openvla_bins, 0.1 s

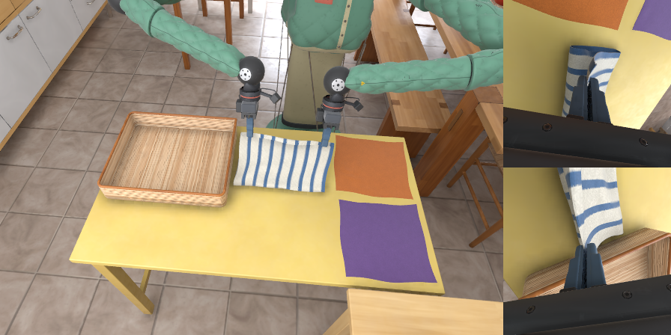R -5 -118 1104, -1 85 52, -10 52 -85, 2. L 245 -85 1089, -8 85 53, -10 52 -85, 3. Base. Camera 943, 1 -60 -80

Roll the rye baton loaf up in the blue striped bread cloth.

129 127 143 123 128 128 0 129 127 142 123 127 128 1 128 128 128
